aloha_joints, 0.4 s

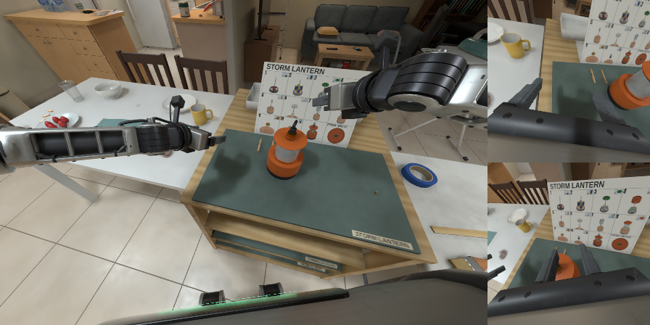R joints 81 76 -79 133 45 -62 -118, 483 -262 1097, 81 8 -59, 9 -100 0, 40. L joints 82 42 -105 109 23 -38 -108, 537 63 969, 69 -45 -57, -54 -84 0, 97. Torso joints 459. Base. Head -6 51. Camera 116 -8 1326, 63 -7 -78, -11 -99 0
[1.440, 0.732, -1.837, 1.910, 0.396, -0.655, -1.886, 0.88, 1.417, 1.332, -1.375, 2.318, 0.781, -1.074, -2.061, 0.36, 0.459, 0.000, 0.000, 0.000, -0.107, 0.890]

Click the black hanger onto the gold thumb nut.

[1.439, 0.732, -1.837, 1.910, 0.396, -0.655, -1.885, 0.88, 1.389, 1.429, -1.376, 2.402, 0.792, -1.113, -1.989, 0.63, 0.459, 0.000, 0.000, 0.000, -0.106, 0.890]
